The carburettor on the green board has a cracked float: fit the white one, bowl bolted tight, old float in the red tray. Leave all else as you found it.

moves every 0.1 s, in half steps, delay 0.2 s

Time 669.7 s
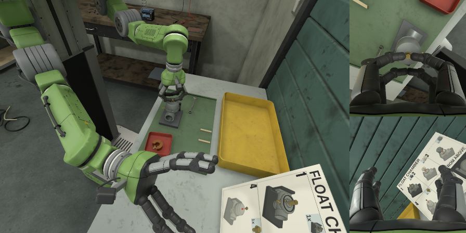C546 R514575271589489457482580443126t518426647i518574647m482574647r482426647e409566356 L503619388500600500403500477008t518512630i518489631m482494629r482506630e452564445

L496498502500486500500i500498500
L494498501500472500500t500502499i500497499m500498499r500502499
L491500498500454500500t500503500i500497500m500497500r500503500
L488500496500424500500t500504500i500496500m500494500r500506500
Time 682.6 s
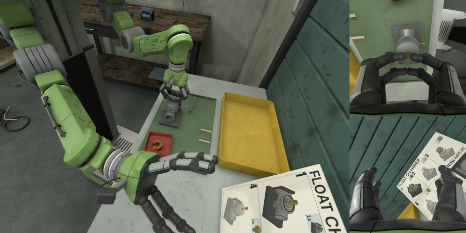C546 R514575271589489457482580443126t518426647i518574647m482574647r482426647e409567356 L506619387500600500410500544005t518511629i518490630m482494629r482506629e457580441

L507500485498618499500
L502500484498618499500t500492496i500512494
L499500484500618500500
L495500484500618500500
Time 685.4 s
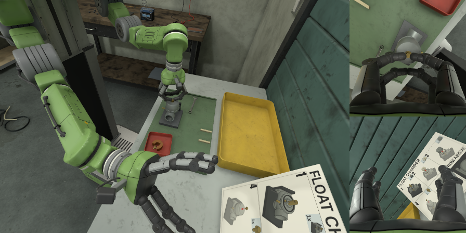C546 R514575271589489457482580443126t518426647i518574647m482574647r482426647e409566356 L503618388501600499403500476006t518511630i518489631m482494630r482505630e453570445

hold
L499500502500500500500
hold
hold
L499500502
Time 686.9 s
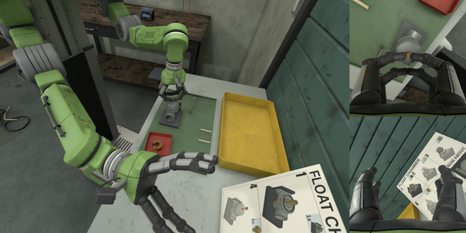C546 R514575271589489457482580443126t518426647i518574647m482574647r482426647e409566356 L503618388500600500403500477006t518511631i518490631m482493630r482506630e453570445

Lt500506500i500494500m500492501r500509501
Lt500507500i500493500m500490501r500511501
Lt500504500
hold
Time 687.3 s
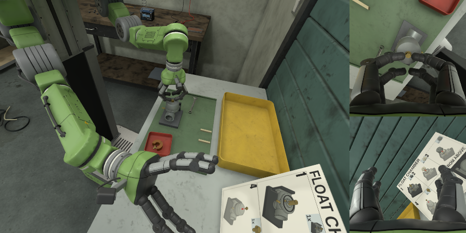C546 R514575270589489457482580443126t518426647i518574647m482574647r482426647e409566356 L503618387500600500403500477013t518515631i518487631m482489630r482511630e453570445

Lm500499500r500501500
hold
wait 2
R506500522486486502500t500503500i500497500m500497500r500503500e501512496 L498480503500498500500
R512502547472470507500t500509500i500491500m500491500r500509500 L498464503500490500500
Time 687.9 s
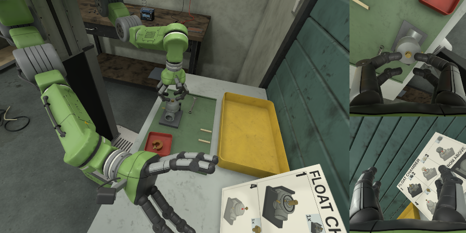C546 R514575270589489457482580443126t518426647i518574647m482574647r482426647e409566356 L503618387500600500403500477022t518519631i518481631m482481631r482519631e453570445

R517512576460454510500t500512500i500488500m500488500r500512500 L505466504500458500500
R519520597450442512500t500510500i500490500m500490500r500510500 L512480507502422501500
R513536615448434513500t500501501i500495501m500495501r500505501 L516492509502396501500
R506544625448430513500t500513502i500478502m500478502r500522502 L517496511500384500500
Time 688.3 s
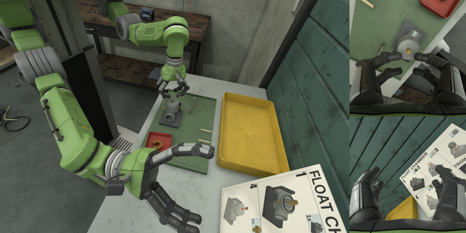C546 R516576279596487476491569428114t518435647i518565647m482565647r482435647e410568354 L504613388500600500406500465022t518519631i518481631m482481631r482519631e453568444

R493552628450428512500t500498499i500499499m500499499r500501499 L517500511498378499500
R480554625452428511500t500499498 L517500511500378500500e511510496
R468560621454428510500t500497498i500509498m500509498r500491498 L517500511500378500500e510500497
R462562617454426510500 L519498512501380498500e510496497
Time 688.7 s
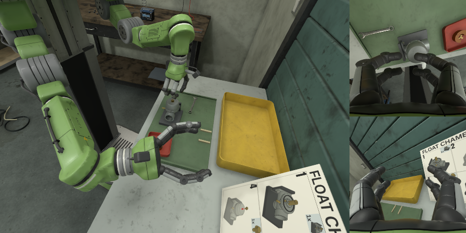C546 R518585305597496525524539411090t518444648i518550648m482550648r482450648e412571350 L507612389500600500459500409022t518519631i518481631m482481631r482519631e456572443

R454566610454422510500t500501500 L517498511500380500500
R446566604453418509500 L517498511500378500500e510500497
R442564589455418506500e542490481 L518500509500378500500e510494497
R444556573458424506500 L517500511500380500500e507494500
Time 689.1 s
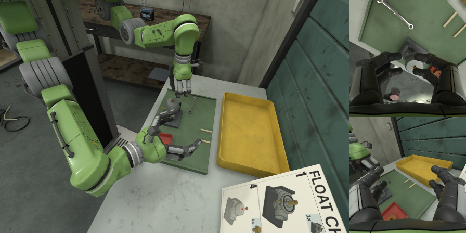C546 R510599330573517566565515425101t518441646i518559647m482558647r482442647e417571346 L511612391500600500543500410022t518519631i518481631m482481631r482519631e458572442

R454546553466436505500 L517500511500378500500e510504497
R465530536473450502500 L517496511501378498500e510502497
R480516520484470501500e520490497 L516498509501378498500e511502496
L517498511500378500500e508498499
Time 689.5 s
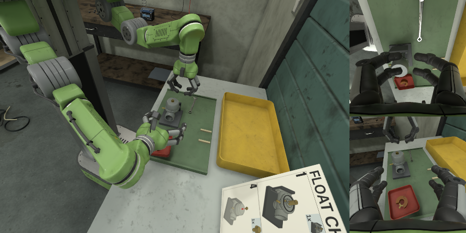C546 R498612345532541585593502464102t518441646i518559646m482559647r482441647e424569344 L515612393500600500597500474022t518519631i518481631m482481631r482519631e459571442

L517500511498378499500
L517498511500380500500e512502497
L516500509500380500500e512498497
L518498509500378500500e511496498
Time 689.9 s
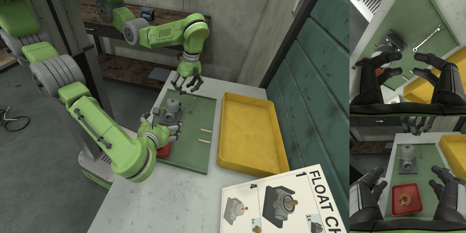C546 R496614348521547586597500476102t518441646i518559646m482559647r482441647e426568344 L519612395500600500582500557022t518519631i518481631m482481631r482519631e462572441

L517500511500378500500e511502498
L517498511500378500500e511500498
L517498511501378498500e511500498
Re501498498 L517498511501378498500e512504497
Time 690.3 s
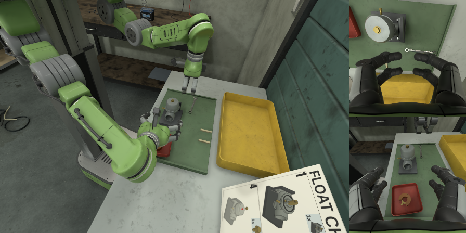C546 R496614348521547586597500477102t518441646i518559646m482559647r482441647e426568344 L523612396500600500509500600022t518519631i518481631m482481631r482519631e464572441

Re501496498 L517502511498380499500e512506497
L517510508498384499500
L512542507498408499500
L508572506500438500500
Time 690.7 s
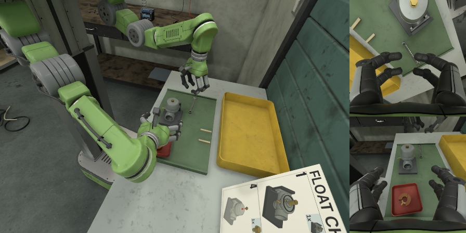C546 R496614348521547586597500476102t518441646i518559646m482559647r482441647e426567344 L527613398500600500430500572022t518519631i518481631m482481631r482519631e466572441

L502586504500470500500
L499578502e490534507
L497562500
L496544502
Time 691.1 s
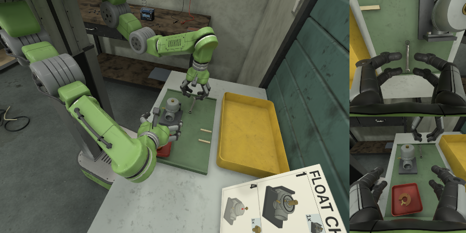C546 R496614348521547586597500477102t518441646i518559646m482559647r482441647e426567344 L529625399499600501405499531022t518519631i518481631m482481631r482519631e467581441

L499522502
L499508502498500499500
L499500502
hold
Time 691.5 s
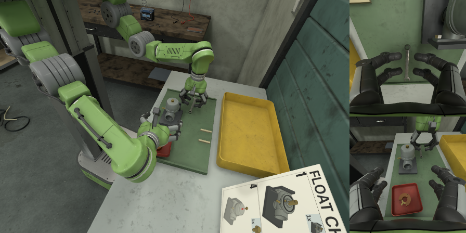C546 R496614348521547586597500477102t518441646i518559646m482559647r482441647e426567344 L529635399499600500405499531022t518519631i518481631m482481631r482519631e466585442

hold
hold
R498500503
hold
hold
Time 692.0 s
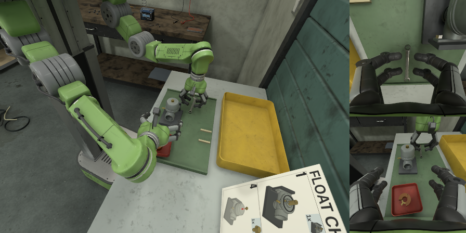C546 R496614348521547586597500477102t518441646i518559646m482559647r482441647e426567344 L529635399500600500405500530022t518519631i518481631m482481631r482519631e466585442

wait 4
L499520502
L500540503
L500544503
L502536501
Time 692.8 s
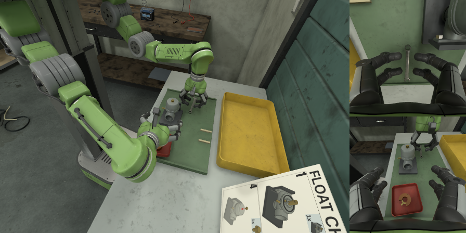C546 R496614348521547586597500477102t518441646i518559646m482559647r482441647e426567344 L529636399500600500405500530022t518519631i518481631m482481631r482519631e466585442

L499524502
L498514503
L499508502
L499508502
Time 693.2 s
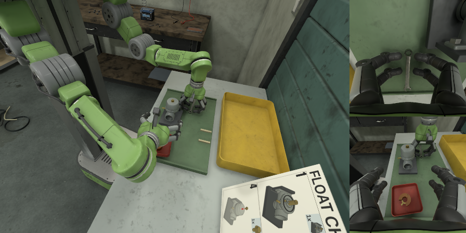C546 R496614348521547586597500477102t518441646i518559646m482559647r482441647e426567344 L529645399499600500405499530022t518519631i518481631m482481631r482519631e465588442

L497508500
L499508502
L499506502t500499500
hold
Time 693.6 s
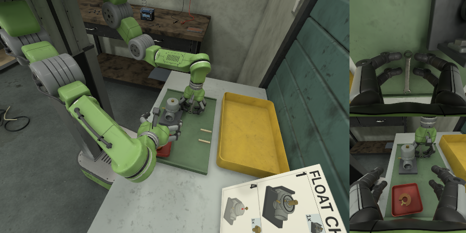C546 R496614348521547586597500477102t518441646i518559646m482559647r482441647e426567344 L529646399500600500405500530022t518519631i518481631m482481631r482519631e465589442

Lt501499500r500499500
hold
Lt500497500i500503500m500503500r500497500
Lt500498499i500504499m500504499r500496499
Lt500493497i500512495m500511495r500489495
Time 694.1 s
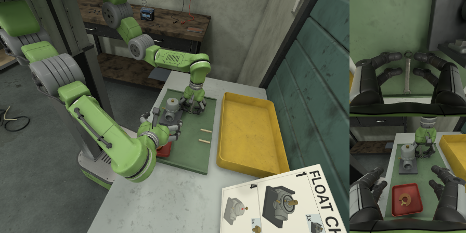C546 R496614348521547586597500477102t518441646i518559646m482559647r482441647e427567344 L529646399500600500405500530021t519518630i518482630m482481630r482519630e465589442

Lt500489494i500518490m500518490r500482490
Lt500489494i500517490m500517490r500483490
Lt500494497i500510495m500508496r500492496
Lt500496498i500507497m500505498r500495498
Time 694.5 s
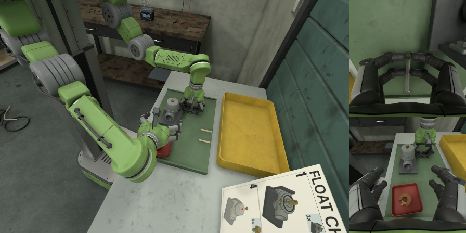C546 R496614348521547586597500477102t518441646i518559646m482559647r482441647e426567344 L529647399500600500405500530010t519514628i518488628m482489627r482512627e465589442

Lt500497499i500505498m500503499r500497499
Lt500499500i500502499m500501500r500499500
Li500503499
Lt500494498i500509496m500507497r500493497
Lt500490495i500515491m500513493r500486493
Lt500490494i500515491m500513492r500486492
Lm500514492
hold
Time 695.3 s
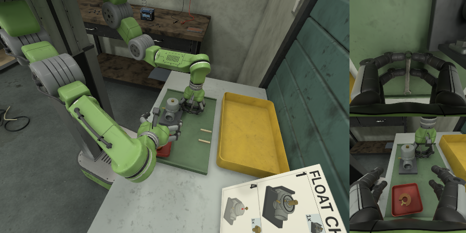C546 R496614348521547586597500477102t518441646i518559646m482559647r482441647e426567344 L529647399500600500405500530010t519513629i518488629m482489628r482512628e465589442

hold
L499498502
L499494502
L499490502
L499486502
L499484502
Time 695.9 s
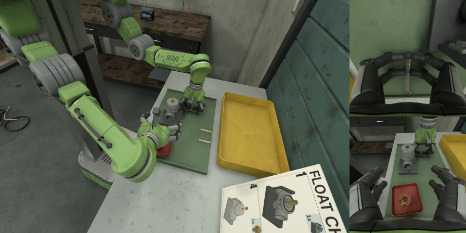C546 R496614348521547586597500477102t518441646i518559646m482559647r482441647e426567344 L529647399500600500405500530010t519513629i518488629m482489628r482512628e465589442

L499486502
L499488502
L499488502
hold
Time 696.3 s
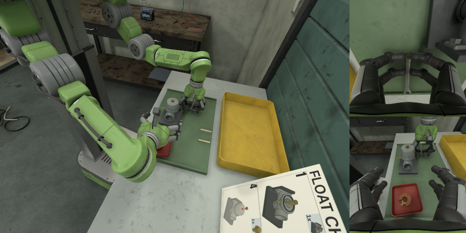C546 R496614348521547586597500477102t518441646i518559646m482559647r482441647e426567344 L529644399500600500405500530010t519513629i518488629m482489628r482512628e465588442

hold
hold
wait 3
L497492500
L497484500
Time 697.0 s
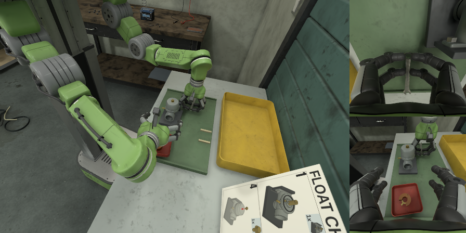C546 R496614348521547586597500477102t518441646i518559646m482559647r482441647e426567344 L529643399500600500405500530010t519513629i518488629m482489628r482512628e465588442

L499468502
L499450502
L499426502
R499502504 L497410500
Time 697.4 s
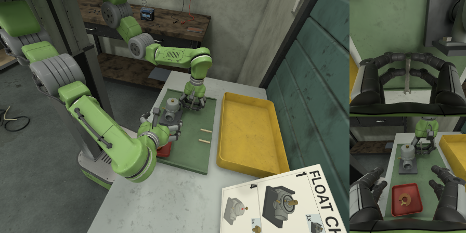C546 R496614348521547586597500477102t518441646i518559646m482559647r482441647e426567344 L529640399500600500405500530010t519513629i518488629m482489628r482512628e465587442

R501518516 L488398499502506501500
R504538531 L475400496502518501500
R508558546e497546520 L440430490502546501500e467446507
R511570558 L408466483502572501500
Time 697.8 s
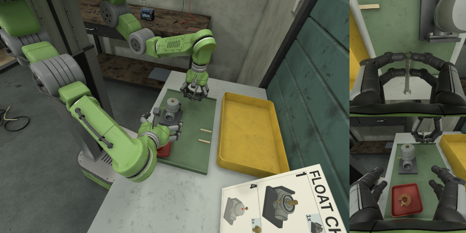C546 R496616349521547586597500477102t518441646i518559646m482559647r482441647e426568345 L528622399500600500405500532010t519513629i518488629m482489628r482512628e466580441

R512570570 L386490478502588501500
R514562574 L383498476502592501500
R515546569 L384500477502592501500t500491495m500514490
R512534560 L387500477500590503500
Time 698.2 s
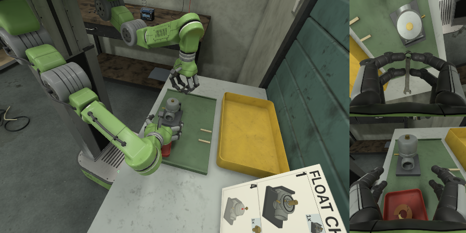C546 R499629360520547586597501477102t518441646i518559646m482559647r482441647e426577349 L512613396501600500428501569010t519513629i518488629m482489628r482512628e456573445

R509522542 L395500480500584503500
R505514526 L403502482500576503500
R504508518 L417504484500564503500
R501506516 L434506488500552503500
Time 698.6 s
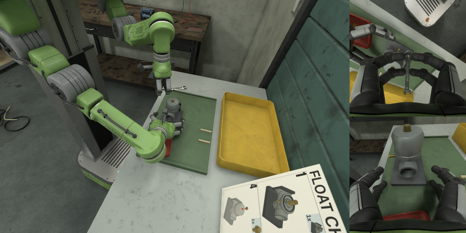C546 R501637372520547586597501477102t518441646i518559646m482559647r482441647e426581354 L490613391501600500482500598010t519513629i518488629m482489628r482512628e446572451

R501502508 L458518493502532501500
L480528497500514500500
L493526500499504502500
L499516502
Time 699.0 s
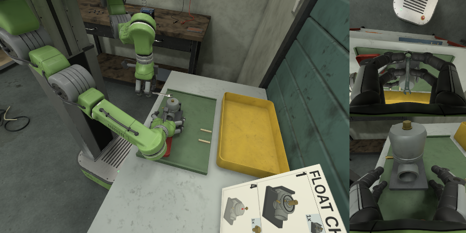C546 R502639375520547586597500477102t518441646i518559646m482559647r482441647e425582355 L476614388500600500519500598010t519513629i518488629m482489628r482512628e442572454

L499506502500500500500
L499500502
hold
hold
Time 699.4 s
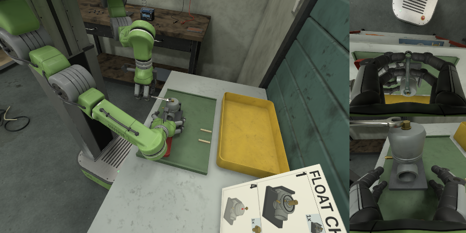C546 R502639375521547586597500477102t518441646i518559646m482559647r482441647e425582355 L476618388500600500521500598010t519513629i518488629m482489628r482512628e442574455

Rt500503500i500497500m500497500r500503500 L499500502
Rt500506500i500495500m500495500r500505500 L499502502
Ri500495500m500495500r500505500
Ri500495500m500495500r500505500
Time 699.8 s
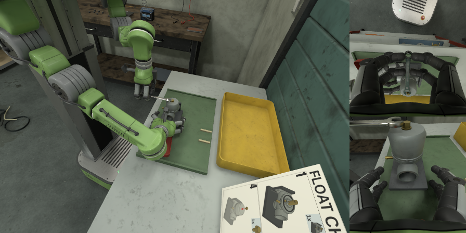C546 R502638375521547586597500477099t518443646i518557646m482557646r482443646e425582355 L476618388500600500521500598010t519513629i518488629m482489628r482512628e442574455

Ri500494500m500495500r500505500
Rt500501500i500494500m500495500r500505500
Rt500503500i500494500m500499500r500501500
Rt500504500i500495500
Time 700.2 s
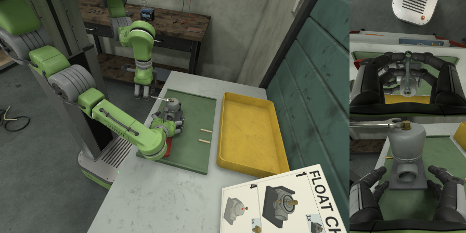C546 R502638375521547586597500477088t518447646i518550646m482552646r482448646e425582355 L476619388500600500521500598010t519513629i518488629m482489628r482512628e442575455

Rt500504500i500495500
Rt500503500i500495500
Rt500503500i500495500 L500500500
Rt500503500i500495500 L501500498
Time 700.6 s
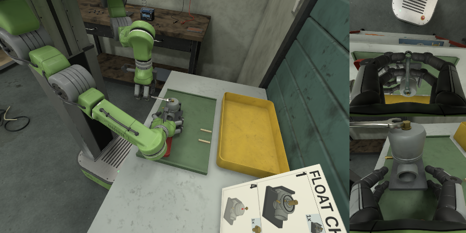C546 R502638375521547586597500477077t518451646i518544646m482552646r482448646e425582355 L476619388500600500521500598010t519513629i518488629m482489628r482512628e442575455

Ri500495500 L503500500
Rt500502500i500495500
Rt500502500i500495500 L503498502
Rt500503500i500495500 L506498502
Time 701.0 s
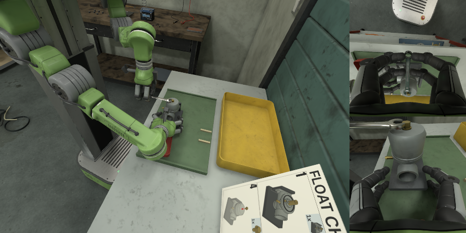C546 R502638375521547586597500477068t518454646i518538646m482552646r482448646e425582355 L476619388500600500521500598010t519513629i518488629m482489628r482512628e442575454

R499500502t500504500i500495500 L506498502
Rt500505500i500495500 L502500504
Rt500505500i500495500 L499500504
Rt500505500i500495500 L499498504
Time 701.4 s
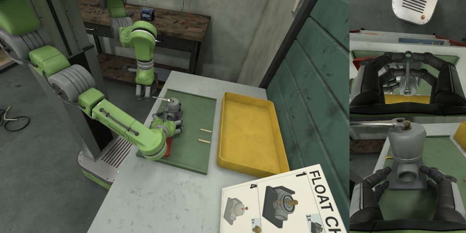C546 R502639375521547586597500477059t518458646i518533646m482552646r482448646e425582355 L477619388500600500520500598010t519513629i518488629m482489628r482512628e442575454

Rt500505500i500495500 L500498503
Rt500505500i500495500 L503500502
Rt500505500i500495500
Rt500505500i500501500 L504498501
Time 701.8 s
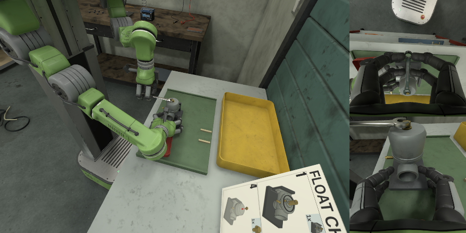C546 R502639375521547586597500477047t518465646i518527647m482552646r482448646e425582355 L477619388500600500521500598010t519513629i518488629m482489628r482512628e442575454

Rt500505500i500501500 L504498501
Rt500505500 L504498501t499491495i501515491r501487493
Rt500505500 Li501515491r501486493
Rt500505500 Li501515491m501515489r501486492
